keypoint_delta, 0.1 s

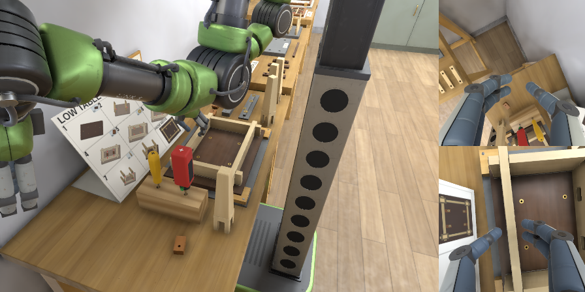R -87 557 811, 17 94 29, 94 -6 -34, 33, tips 0 -26 145, 12 24 146, -12 24 147. L -282 298 262, -21 97 -13, -63 -3 78, 24, tips 0 32 145, 12 -8 146, -12 -8 146. Base. Camera 1413, 0 61 79, 100 0 0

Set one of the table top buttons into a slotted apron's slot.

R500499501493500506506502496t500495500i500506500m500506500 L500500500503500497498499504t500500500i500499500m500499500 B500500500
